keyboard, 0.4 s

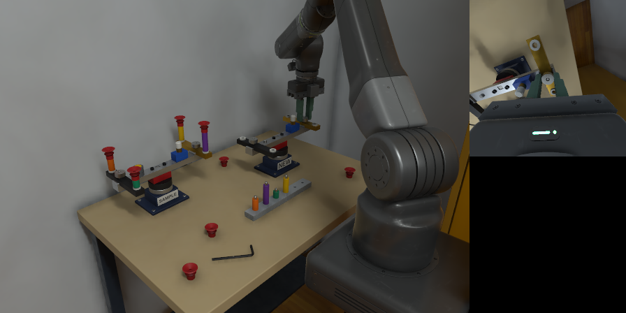R 215 445 1186, 0 100 0, 88 0 48, 24. Base. Camera 1380, -1 44 90, 100 2 0

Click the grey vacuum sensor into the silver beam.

> r9 s1 z11
